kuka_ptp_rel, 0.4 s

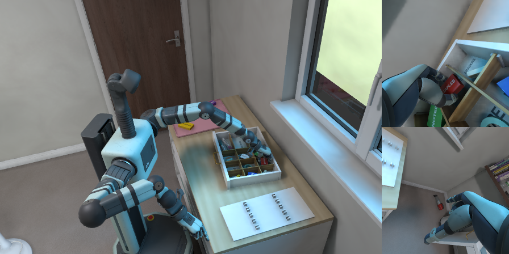R joints 160 64 38 129 72 7 -20, 441 -332 992, 1 0 -100, 97 -25 1, 61, tips 13 -11 103, 12 90 104, 5 37 62, -8 34 55. L joints 108 7 -11 66 -6 -6 6, 667 323 789, -1 1 -100, -98 -20 1, 20, tips 13 -17 104, 12 -60 105, 5 -38 52, -8 -36 47. Torso joints 670. Base. Camera 680 -967 2025, -25 76 -60, 96 25 -9

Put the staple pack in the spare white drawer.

R: GRIP(61.0)
L: PTP_REL {A1 -3.87, A2 0.28, A3 0.58, A4 -2.96, A5 0.25, A6 0.88, A7 0.28}
L: GRIP(5.0)
L: SET_thumb({thumb_x -0.7, thumb_y 5.4, thumb_z 1.6})
L: SET_index({index_x -0.7, index_y -4.3, index_z 1.5})
